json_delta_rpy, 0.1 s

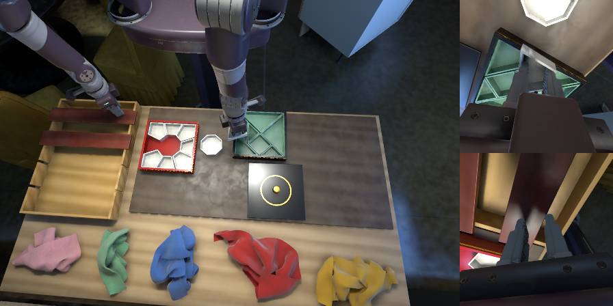R 241 -319 889, -1 -1 -100, -85 -53 1, 26. L 310 128 897, -1 1 -100, -94 -34 1, 24. Base. Camera 664 157 1645, -34 -5 -94, -7 100 -3

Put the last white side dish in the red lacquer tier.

{"left": {"position": {"x": 4.1, "y": -27.1, "z": -0.1}, "rotation": {"roll": -0.1, "pitch": -0.2, "yaw": -9.4}, "grip": 0.33}}
